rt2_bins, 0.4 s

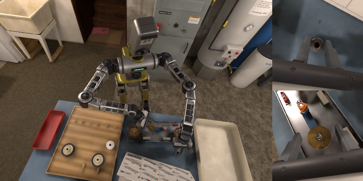R 492 7 77, 38 59 -71, 84 -54 0, 70. L 685 146 23, 41 -12 -91, -29 -96 0, 29. Base. Camera 776 -221 1014, -53 17 -83, 23 97 5

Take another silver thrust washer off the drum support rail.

0 129 128 118 128 128 128 92 128 128 128 128 128 128 216 128 128 128
